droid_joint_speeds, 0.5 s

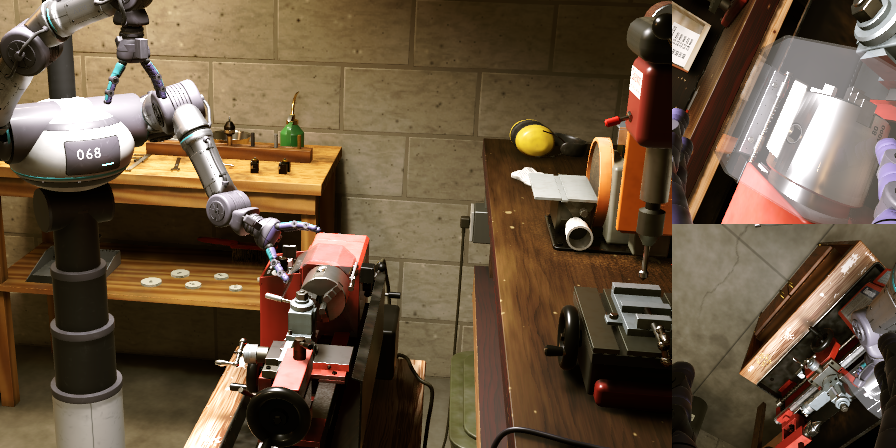R joints 147 -12 42 37 -15 -110 -54, 325 -7 1288, 0 0 -100, 0 100 0, 83, tips 0 -50 96, 8 49 97, -8 49 97. L joints 113 -17 -10 79 35 38 25, 553 176 1035, 93 25 -26, -9 -55 -83, 83, tips 0 51 96, 8 -49 97, -8 -49 97. Torso joints 394. Camera 1753 -683 1576, -75 58 -31, 61 79 2

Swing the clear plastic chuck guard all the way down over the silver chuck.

[-0.02, -0.02, 0.00, -0.06, 0.00, -0.03, -0.01, 0.00, 0.000, 0.000, 0.000, 0.000, 0.000, 0.000, 0.000, 0.000, 0.000, -0.04, 0.08, 0.08, -0.04, -0.02, 0.05, -0.09, 0.00, 0.000, -0.005, 0.002, 0.000, 0.000, 0.000, 0.000, 0.000, 0.000, -0.002]
